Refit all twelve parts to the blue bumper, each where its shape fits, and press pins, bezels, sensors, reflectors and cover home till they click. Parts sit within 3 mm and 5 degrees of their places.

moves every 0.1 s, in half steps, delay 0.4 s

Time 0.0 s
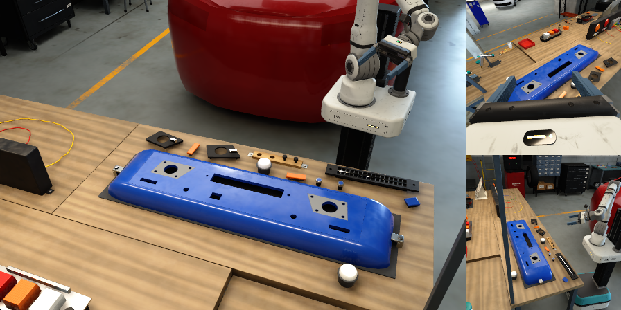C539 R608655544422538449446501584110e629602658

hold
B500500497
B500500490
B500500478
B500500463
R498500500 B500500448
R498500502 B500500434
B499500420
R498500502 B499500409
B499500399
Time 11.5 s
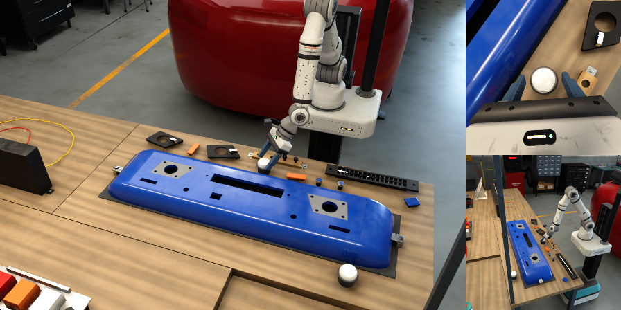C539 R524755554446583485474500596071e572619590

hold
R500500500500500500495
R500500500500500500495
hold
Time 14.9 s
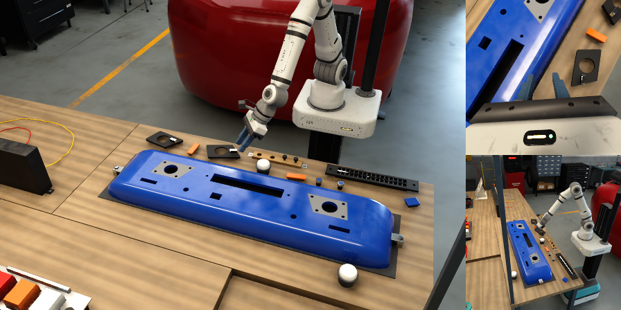C539 R503733551446583487477500597040e572612604

R568540509500482500500
R550530507500486500500
R532518505498492500500
R514506501
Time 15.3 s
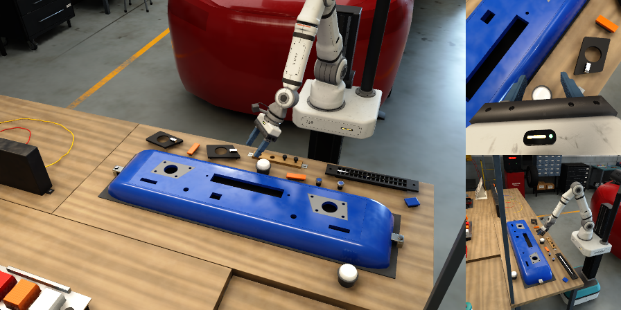C539 R517740553447583480465501594071e575611603

R506502501500498500500
hold
hold
hold
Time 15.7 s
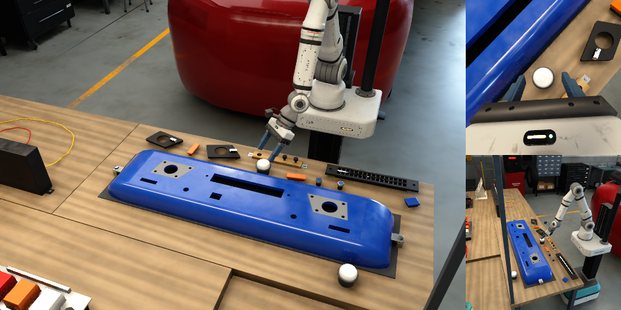C539 R527746554449582475457501590071e576612601

R495504497
R489510495
R485522493
R485530493
R489532493
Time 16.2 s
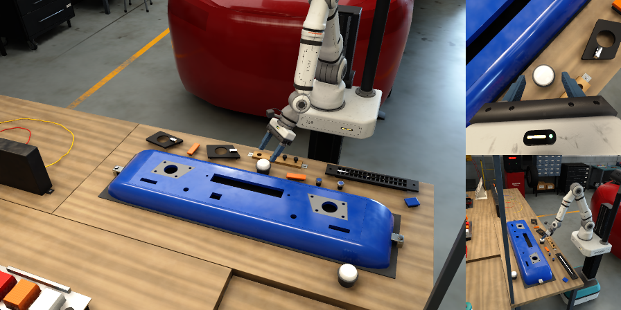C539 R527746554449582475457500590071e576612600

R495530497
R500524500
R502520500
hold
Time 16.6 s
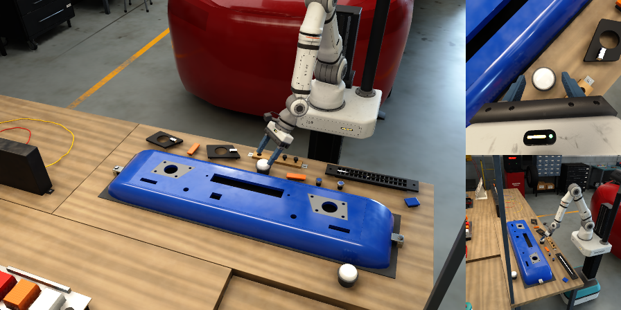C539 R524750553449583475457500590071e572616595

R500504502
hold
hold
hold
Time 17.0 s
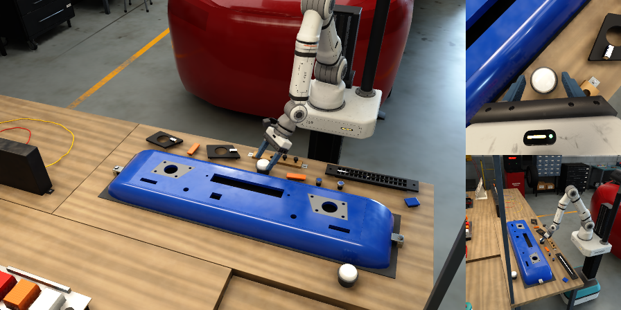C539 R524755553449583475457500590071e569619592

R500500500500500500495
hold
R500500500500500500495
R500498500500500500495
R500498500500500500495
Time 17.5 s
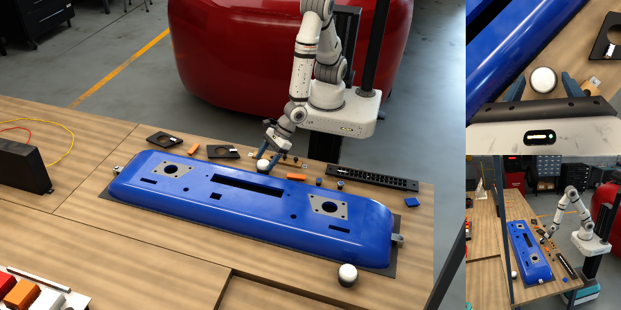C539 R524755553449582475457500590071e569619592

hold
R500500500500500500495
hold
R500500500500500500495
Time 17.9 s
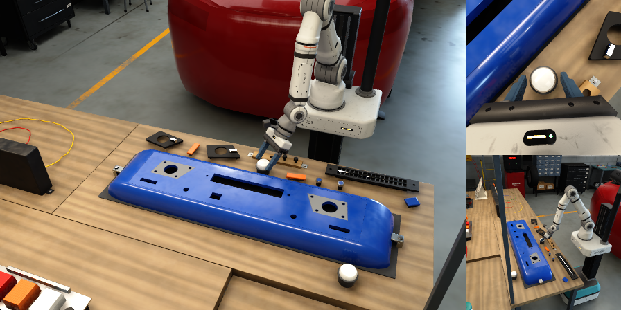C539 R524755553449582475457500590063e569619592

hold
R500500500500500500495
hold
R500500500500500500495
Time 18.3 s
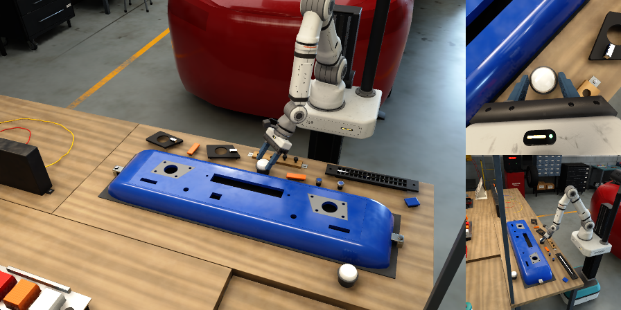C539 R524755553449582475457500590053e569619592

hold
R500500500500500500495
R500500500500500500504
R500494500
R498480500
R490460500500502500500
R476438499500506500500
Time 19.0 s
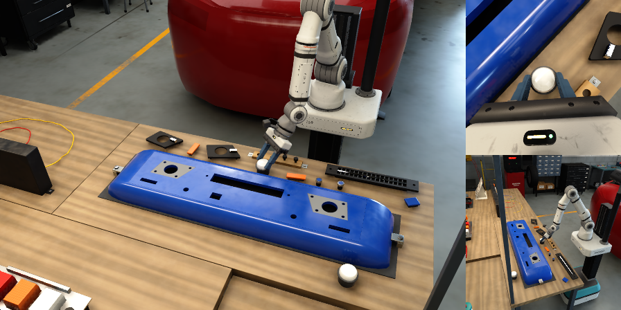C539 R524755553449582475457500590049e569619592

R454426496500508500500
R434428491500510500500
R416438489500512500500
R405448486500514500500
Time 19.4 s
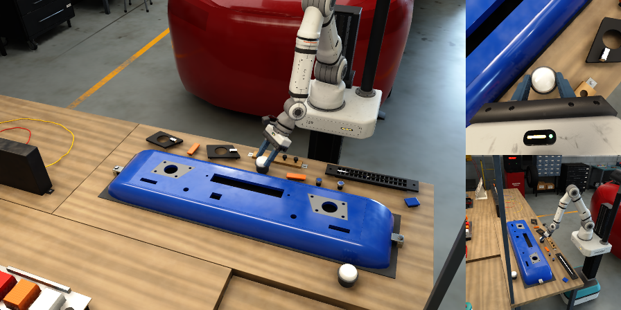C539 R522748553449583476458500591049e572615597

R397456485500514500500
R392464486500514500500
R389472485500514500500
R387478484500514500500
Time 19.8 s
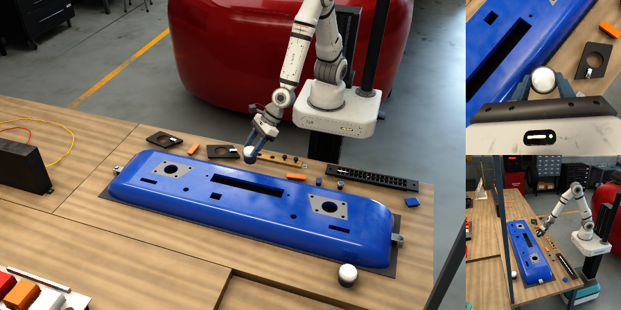C539 R506735551447583480466501594049e571612605

R385484484502512500500
R385488484500510500500
R385494484500510500500
R385500484500510502500
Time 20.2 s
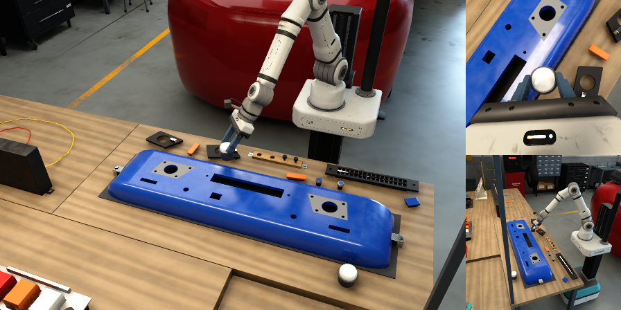C539 R484730548446583485475501597049e562616603

R389508483500508502500
R399516485500508502500
R418518489
R444516493
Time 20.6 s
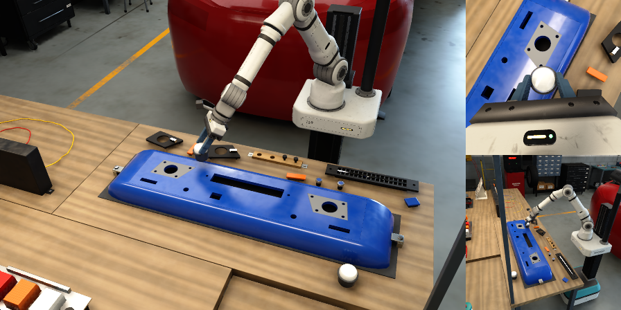C539 R460728545445583490482501598049e550624598

R470510495500502500500
hold
hold
hold
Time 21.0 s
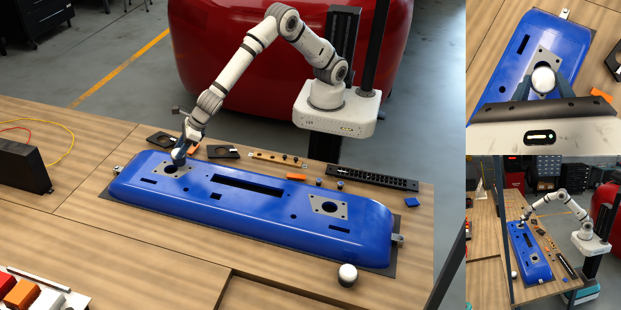C539 R443732542445583492486501599049e540634595

hold
hold
R488504497
R477508493
R475514492
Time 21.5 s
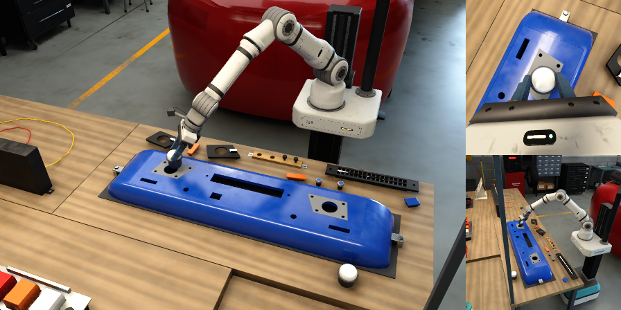C539 R442732542445583492487501599049e539636594

R481514494
R492516498
R498518502
R500522502
R500524500
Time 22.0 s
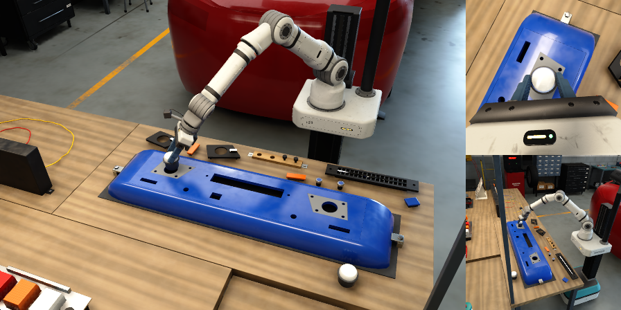C539 R438734541445583492487500599049e536640593

R500526500
R502528500
R502526500
R500524500
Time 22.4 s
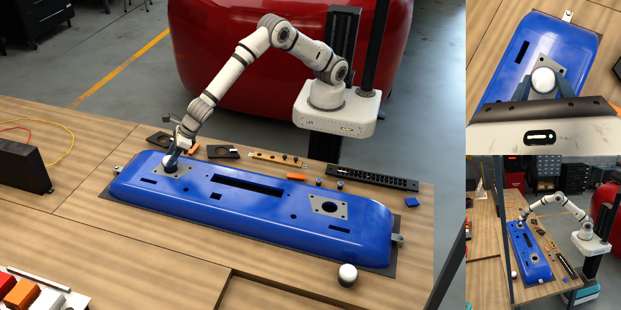C539 R437738541445583492487501599049e534642592

R500516500
hold
hold
hold
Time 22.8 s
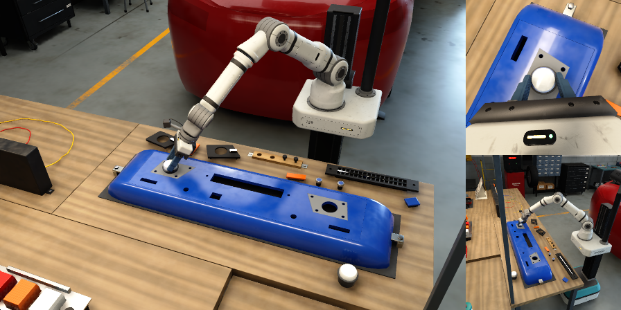C539 R438745541445583492487501599049e533644591

R500502502500500500540
R500500502500500500540
R500500502500500498540
R500496500500500498540
R500486500500500500538
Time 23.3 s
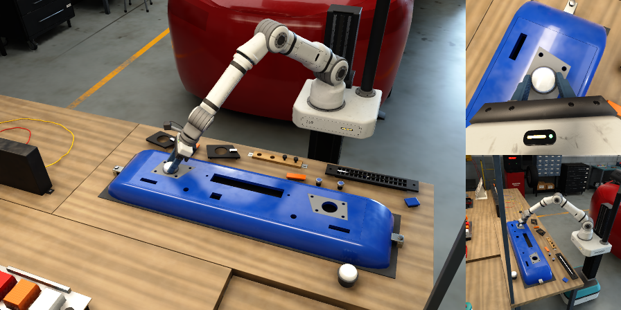C539 R438745541445583492487501599049e533645590

R500474500
R498464510500504502500
R495462523500510502500
R487468555500520502500
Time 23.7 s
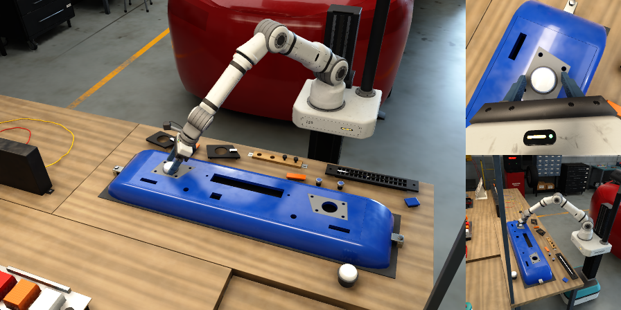C539 R437744541445583492487500599082e533644591

R480478586500530502500
R475488607500534502500
R476494614502536502500
R476500614502534502500
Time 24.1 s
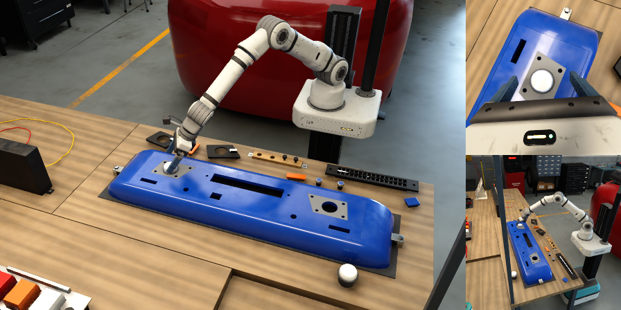C539 R437738544444583494491501600102e534640593

R476506614502534502500
R476512615502534502500
R476520614501534504500
R477528610501534504500
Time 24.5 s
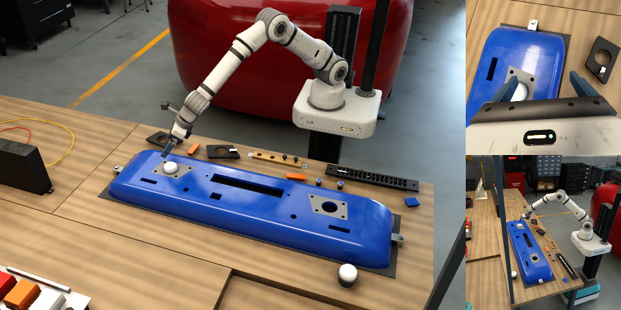C539 R432736565443582508514501599102e533637601

R478538606502532502500
R481546592502530500500
R485550576502524500500
R490540551502516502500
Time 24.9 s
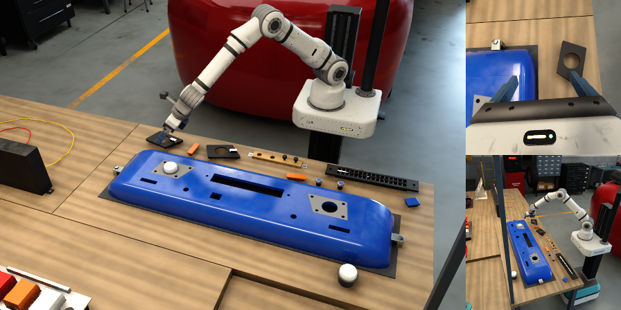C539 R427739587445581521537501593102e528638607

R495528530502508502500
R499514512500504500500
R499506504500502500500
hold
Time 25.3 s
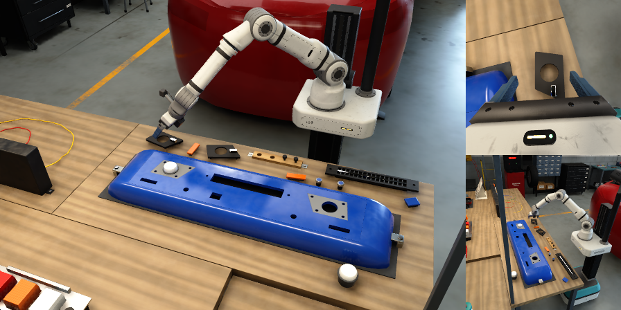C539 R424748605449580532554501584102e522644611

hold
hold
R496504501
R493512503
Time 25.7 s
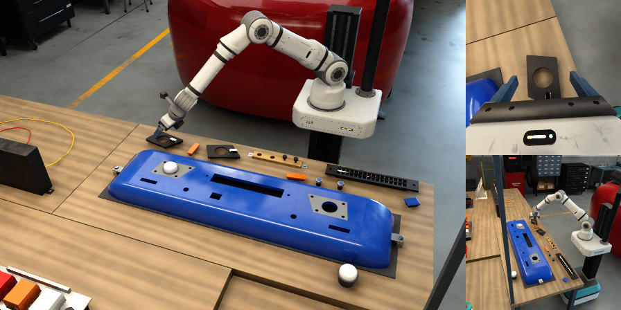C539 R423751608449580533556501583102e521645612

R489526504
R487536505
R489540504
R493536503
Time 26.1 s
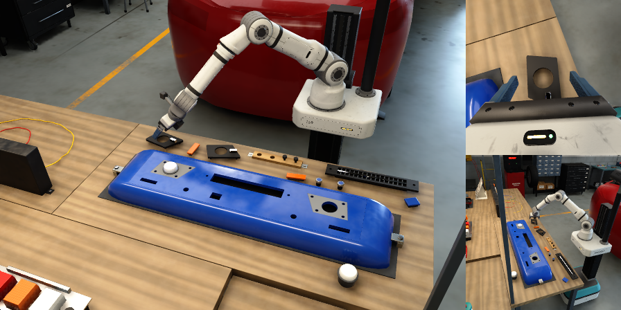C539 R423752608449580533556501583102e520646612

R500528502
R500520500
R500510500
hold
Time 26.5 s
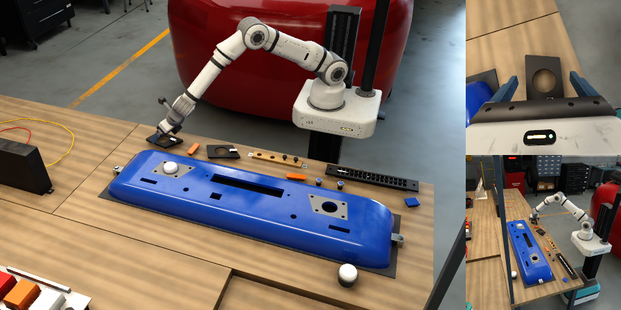C539 R420759608450580533556501583102e517652611

hold
hold
hold
R500500500500500500464
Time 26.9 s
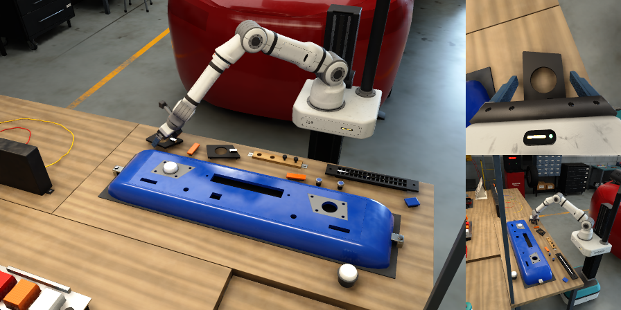C539 R420762609449580533556501583102e516653611

hold
hold
hold
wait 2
R500492498
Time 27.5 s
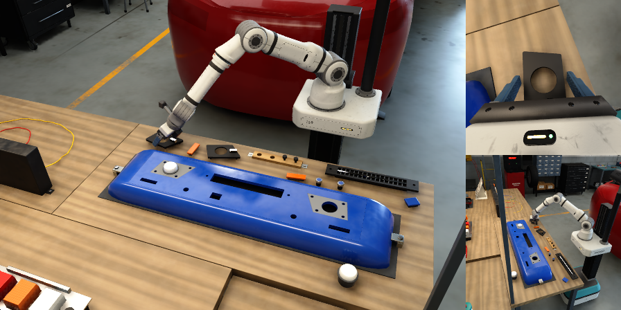C539 R420762609449580533556501583082e516653611

R501480496
R506462483
R515446462500498500500
R523436437500494500500
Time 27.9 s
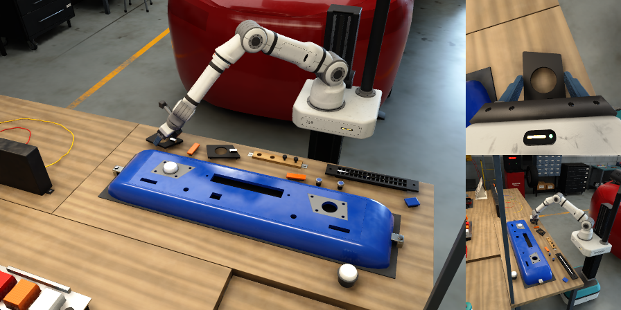C539 R420762608449580533556501583079e516653611

R528434420500492500500
R533438409500490500500
R534444403500490500500
R535448401500488500500
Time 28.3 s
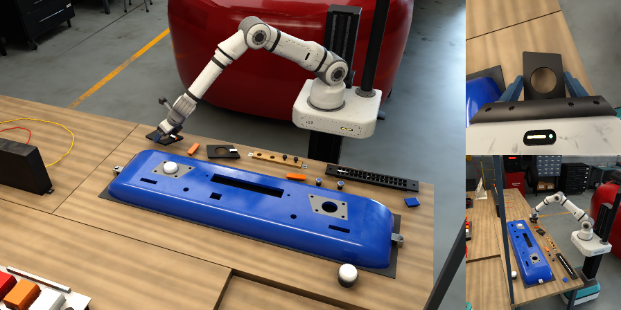C539 R424751599448580532554501584079e521647609

R535454399500488500500
R536460397500488500500
R537468394500488500500
R536478395500488500500
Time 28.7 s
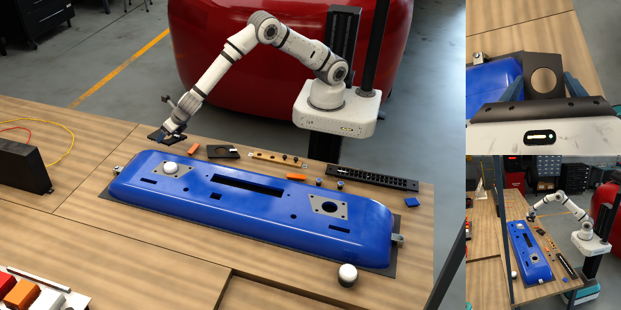C539 R430741583446579529548501587079e529641602

R534492403500490500500
R528504422500490500500
R518512449
R510512474
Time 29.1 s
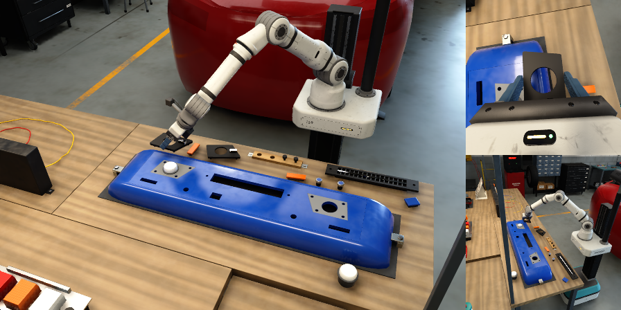C539 R437734562444579524541501591079e535640593

hold
hold
hold
hold
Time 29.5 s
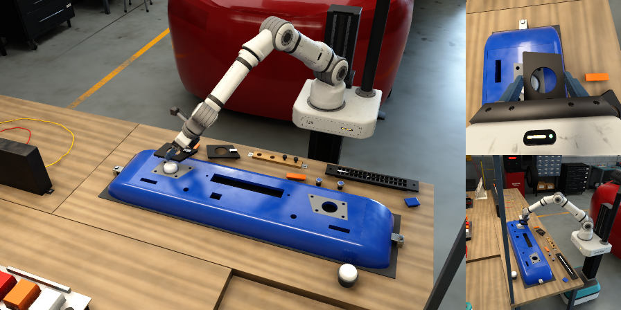C539 R441736550443579522537501593079e537642588

R500500500
R497500495
R493500484
R489502475500498500500
R487504468
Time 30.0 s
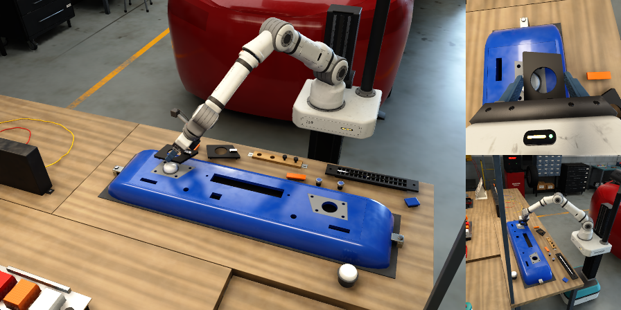C539 R441736549443579522537501593079e537643588

R488504471
R490502473
R494506482
R496512489
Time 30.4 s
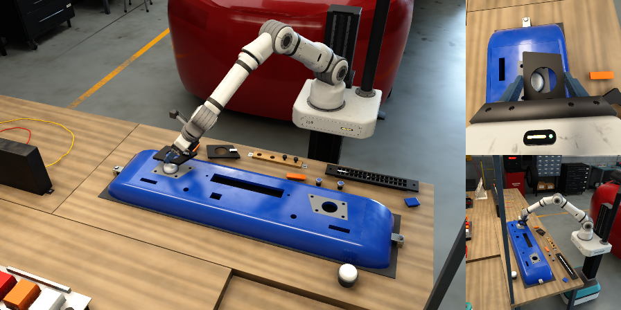C539 R440736546443579521536501593079e536646585

R499520496
R498524498
R500526500
R500524502
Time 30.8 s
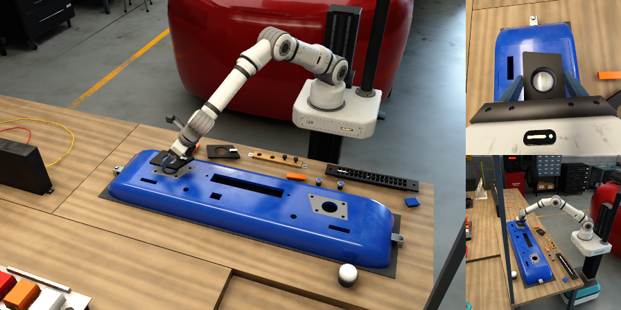C539 R438737541443579521536501593079e534650583

R500522502
R500520500
R502516500
hold
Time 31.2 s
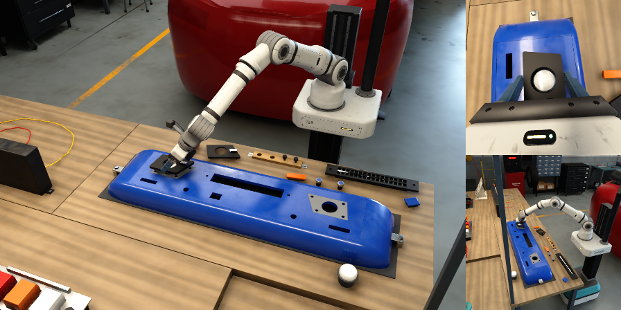C539 R438742541443579521536501593079e533653582

hold
hold
R500516500
R500528500
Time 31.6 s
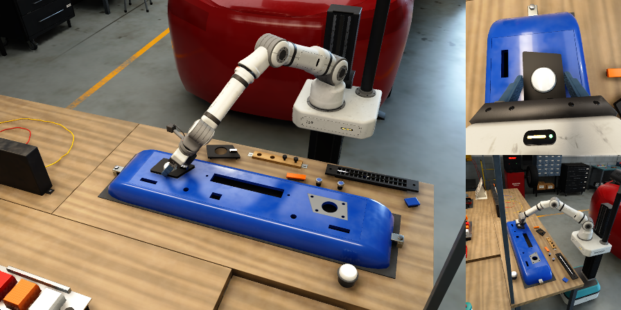C539 R438746541443579521536501593079e533654581

R500540500
R500548500
R500550500499500496500
R500546500
R500526500
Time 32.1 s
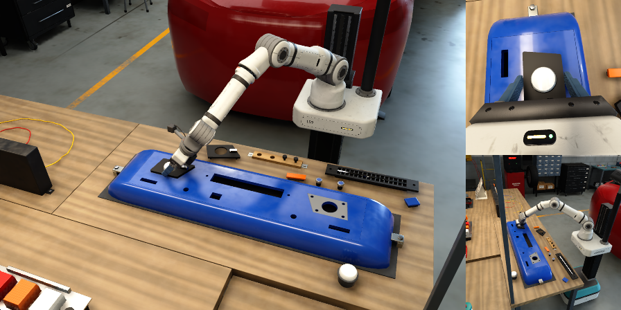C539 R438746541442579522536501593079e533655581

R500506500
R500496500
R500492500
R500490500
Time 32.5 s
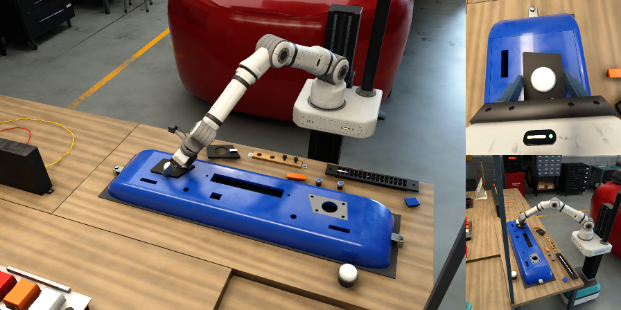C539 R438746541441578522536502593079e533655581

hold
hold
R500492500502500500515
R500496500
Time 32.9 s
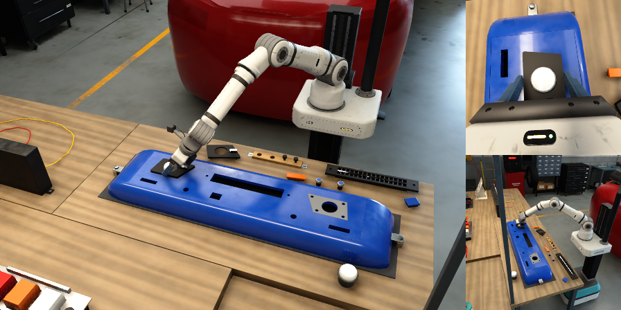C539 R438746541443580521536502593079e533654582

hold
hold
R500492500
R502480502
R504466509
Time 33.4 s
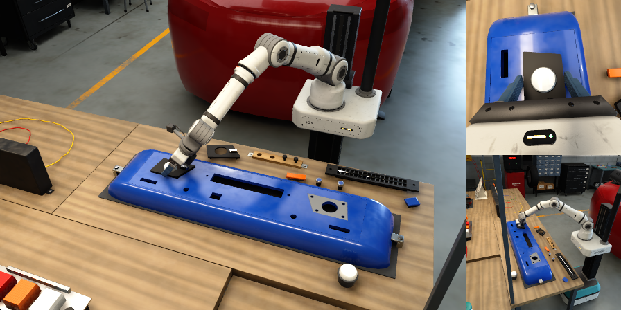C539 R438745541443580521536502593090e533654582

R509462523
R519468552
R531478579
R537492599
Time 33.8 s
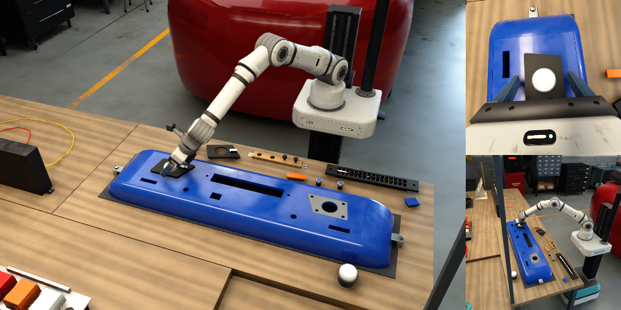C539 R438743541443579521536501593094e534652582

R538500603
R540512604500504500500
R540518602
R539530599500506498500
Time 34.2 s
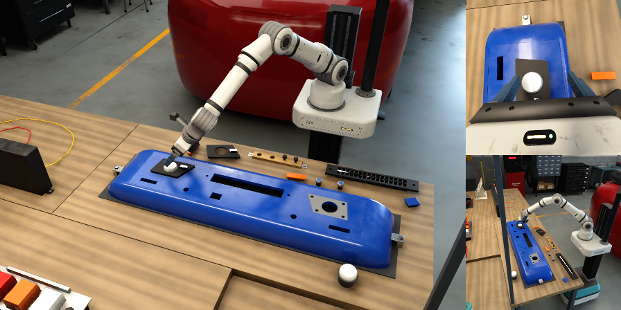C539 R443737555443579521536501593094e538639590

R536540592500506498500
R531552581500506498500
R525554563500504500500
R517546543
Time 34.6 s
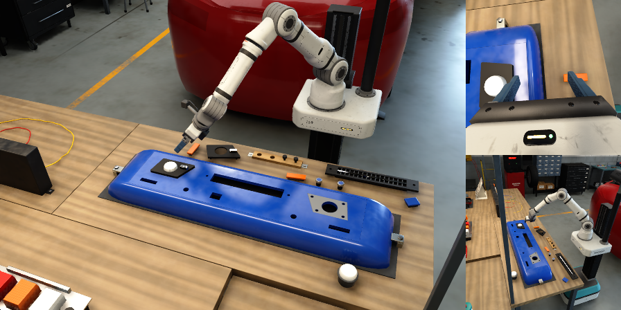C539 R450740573443579522538501593094e540631600

R509532525500502500500
R504514511
hold
hold
